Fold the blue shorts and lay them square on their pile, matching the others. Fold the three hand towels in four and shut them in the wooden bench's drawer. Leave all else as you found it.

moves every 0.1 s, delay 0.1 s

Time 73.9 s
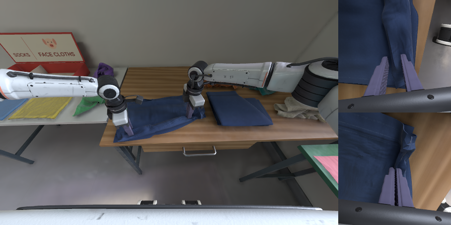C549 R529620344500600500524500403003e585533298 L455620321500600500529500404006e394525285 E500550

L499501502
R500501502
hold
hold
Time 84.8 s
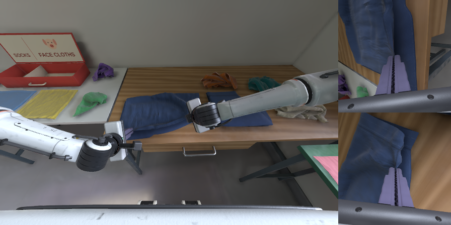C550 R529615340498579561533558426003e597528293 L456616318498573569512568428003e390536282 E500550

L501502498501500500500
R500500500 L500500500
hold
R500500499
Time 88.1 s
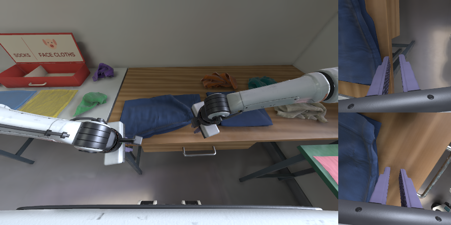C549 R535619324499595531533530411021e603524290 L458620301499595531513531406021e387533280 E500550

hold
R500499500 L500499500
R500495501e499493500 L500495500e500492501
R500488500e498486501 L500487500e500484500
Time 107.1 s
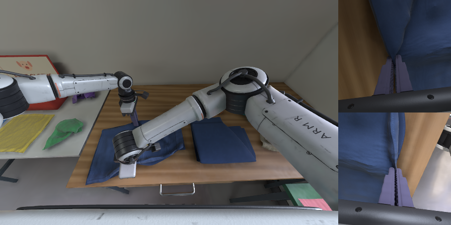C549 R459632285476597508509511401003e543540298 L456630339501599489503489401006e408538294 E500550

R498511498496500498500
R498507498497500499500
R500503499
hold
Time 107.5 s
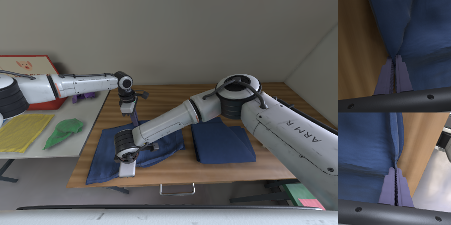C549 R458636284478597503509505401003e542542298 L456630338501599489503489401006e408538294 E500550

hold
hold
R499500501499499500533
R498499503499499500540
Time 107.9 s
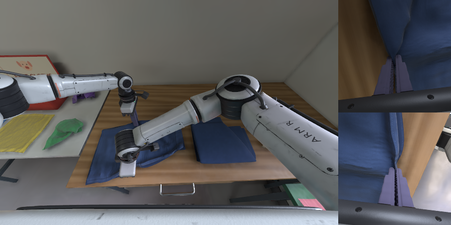C549 R458636284478597502510505401003e542543298 L456630338501599489503489401006e408538294 E500550

R499497504499500500540
R499496503500500500540
R500496503500500500540
R500496503500500500528
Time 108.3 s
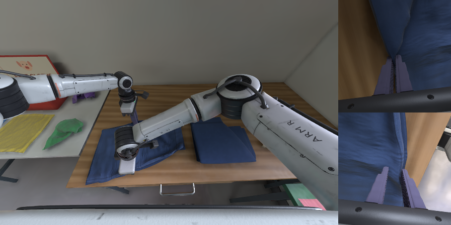C549 R458634286478597502510504401043e542542298 L456630339501599489503489401006e408538294 E500550

R500497503
hold
hold
hold
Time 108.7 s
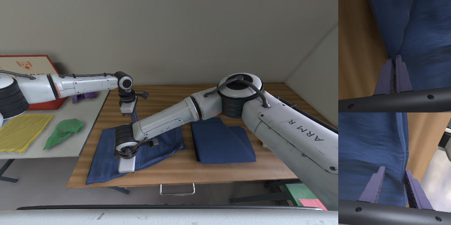C549 R458633286478597502510504401056e542542298 L456630338501599489503489401006e408538294 E500550

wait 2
R501503498
R502505496
R502508494501500500500
R502511494
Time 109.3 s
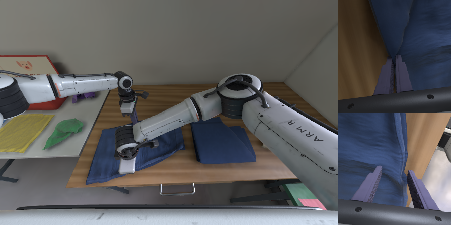C549 R458635285477597502510504401056e542542298 L456630338501599489503489401006e408538294 E500550

R501512496
R501512499
R500511500
R500508500
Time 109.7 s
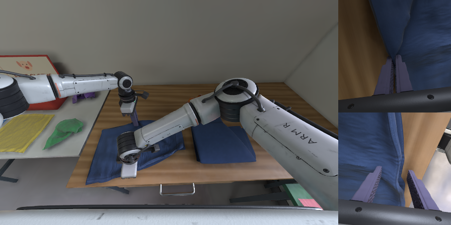C549 R459640284478597503510505401056e541545297 L456630338501599489503489401006e408538294 E500550

hold
hold
hold
R500503500499500499492
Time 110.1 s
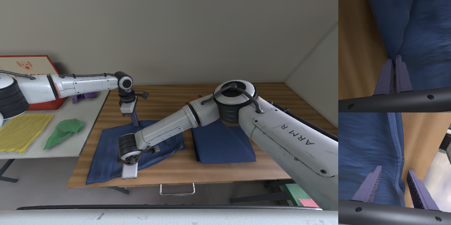C549 R459641284477597503510506401056e541546297 L456630339501599490503489401006e408538294 E500550

hold
hold
hold
R500503498499500500494
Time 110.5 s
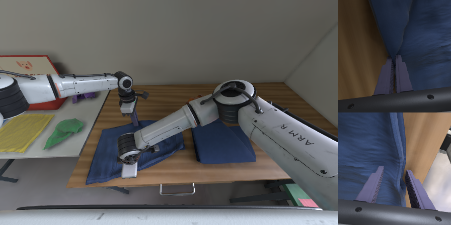C549 R459641285478597503510506401048e541545297 L456630338501599489503489401006e408538294 E500550

R500503499
R501503500499500500493
R501503501
R501504501498500500494
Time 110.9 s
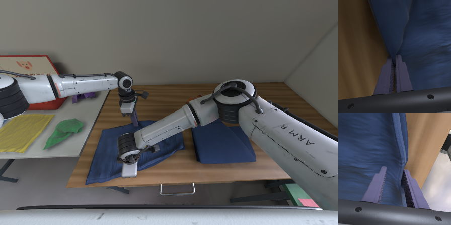C549 R458641285478597504510506401036e541545297 L456630338501599489503489401006e408538294 E500550

R501504502
R501504501499500499493
R501504503
R501504502499500499494
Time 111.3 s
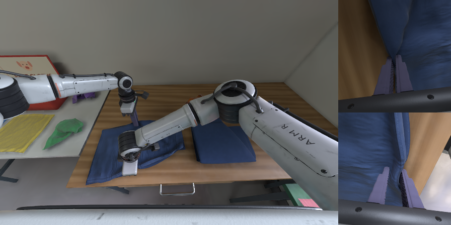C549 R458641287478597504510506401024e541545297 L456630338501599489503489401007e408538294 E500550

R501504503499500500500
R501504502499500500493
R501504503
R501504502499500499493
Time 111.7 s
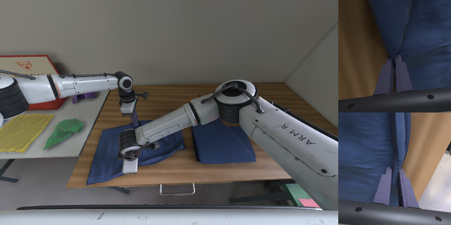C549 R458640288477597503510506401014e542545298 L456630338501599489503489401006e408538294 E500550

R501504503499500499493
R501504504
R502504504
R502504503
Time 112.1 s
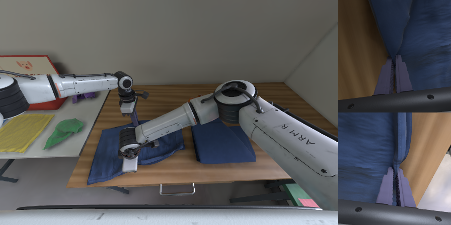C549 R458640289478597502510505401007e542546298 L456630339501599490503490401006e408538294 E500550

hold
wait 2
R503499501
R504492500
R503485498
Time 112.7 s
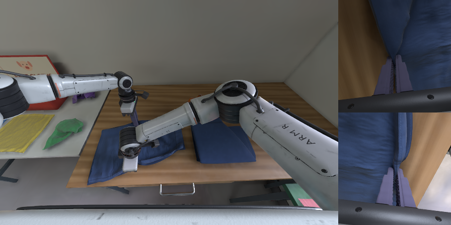C549 R459640289478598502510505401006e543545298 L456630339501599490503489401006e408538294 E500550

R503479496 L500499500
R502479495500500500490
R502484496e502485502
R501491497e501491501
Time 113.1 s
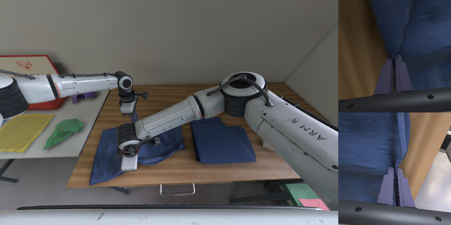C549 R460631288478597503510505401006e544539299 L456630338501599489503489401006e408538294 E500550

hold
hold
hold
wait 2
R500494499 L501494501
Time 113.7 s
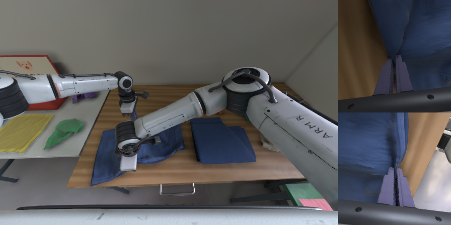C550 R460630287478598503510505401005e544538299 L456630338501599489503489401007e408538294 E500550

R500487499 L502488501
R501481499 L503481501
R501478500 L503477501
R500480500 L503478501
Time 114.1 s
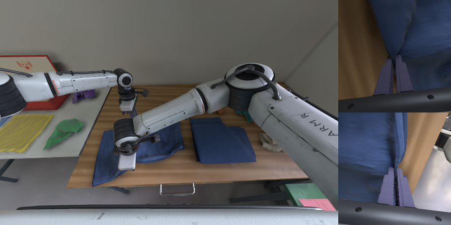C550 R460624287478597503510505401005e545534299 L457624339501599489503489401007e407535294 E500550

R500485499 L502484500
R500492499 L501491501
hold
R500499500 L501499501
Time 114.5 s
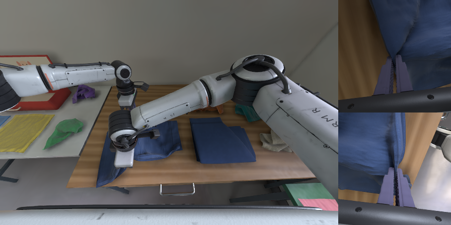C549 R460619287478598503510505401005e546532300 L458619338501599489503489401007e407533294 E500550

hold
hold
hold
R500493499 L500492501501500500500
R500485499499500499500 L501484501501499500500
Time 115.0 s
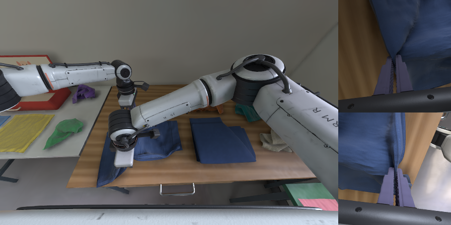C550 R460618287478598503510505401005e546531300 L458619338501599489503489401007e407532293 E500550

R501477500499500498500 L501476501502499500500
R502473499499500497500 L502472501502499500500
R502470499499500497500 L502470501502498501500e499481498
R502470499498500497500 L502469501502498501500
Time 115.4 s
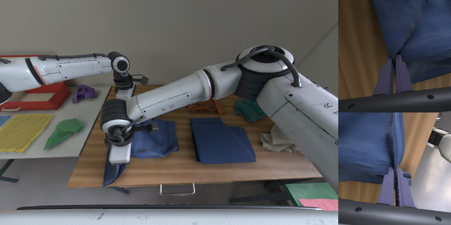C549 R461608287481598502510504401005e546525299 L459608339501600492504492400007e406526293 E500550

R502470499498500497500 L502468502502499500500
R502470500498500497500 L502468502502499500500
R503470500 L502468502502498500500
R505470500499499498500 L502469502502497500500
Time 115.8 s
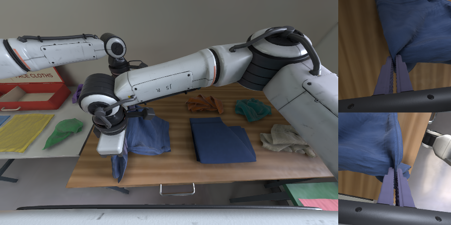C550 R462595287485599500511502401005e546519298 L460595339500600494506494400007e405520292 E500550

R507470502499498497500 L503470503502497500500
R508471503499497497500 L503470504502496501500
R510471503500497498500 L503470504502496501500e505484499
R512472504500498498500 L503471505502496500500e505482498
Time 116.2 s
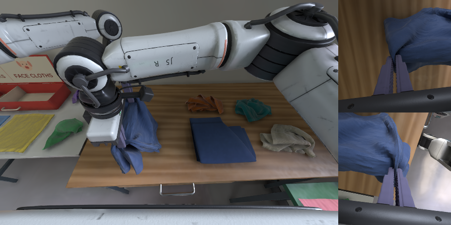C550 R465582289488599499514501401005e548512297 L461582340500600497511497401007e407514291 E500550

R513472504500497498500 L503472505502496500500e506485499
R514473505500497498500 L504472505502496500500
R514473505500498498500 L504471505502496500500
R513473505500498498500 L503473504502496500500
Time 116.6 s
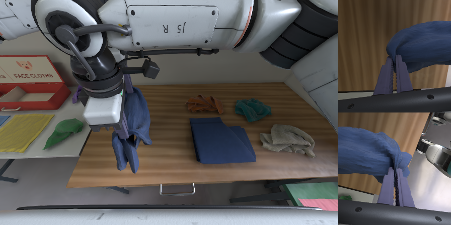C550 R470570291490600500518502402005e552507296 L463570342500600499517499401007e409509291 E500550

R510478503499498498500 L502478504501497501500
R507485502499498498500 L501484503501498501500
R504493501 L501492502
L500497501501499500500
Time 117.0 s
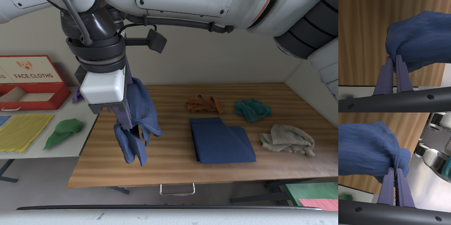C550 R474562292493600500521501402005e553504296 L464562343500600500520500402007e411506291 E500550

hold
hold
hold
hold
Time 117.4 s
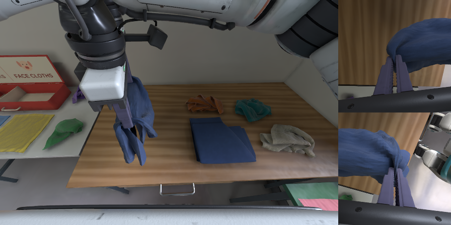C550 R474562292493600500521501402005e553504296 L464562343500600500521500402007e411506291 E500550

hold
hold
hold
hold
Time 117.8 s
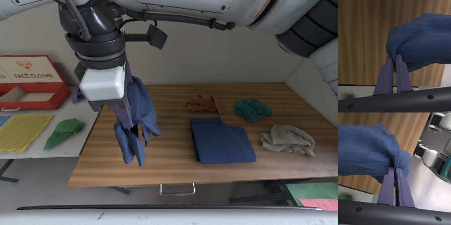C550 R474562292493600500521501402005e553504296 L464562343500600500521500402007e411506291 E500550

hold
hold
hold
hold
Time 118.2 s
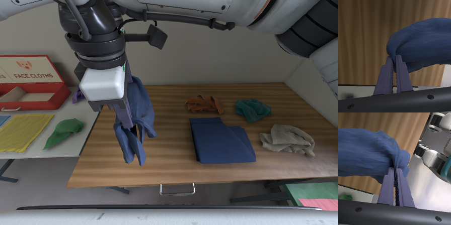C550 R474562292493600500521501402005e553504296 L464562343500600500521500402007e411506291 E500550

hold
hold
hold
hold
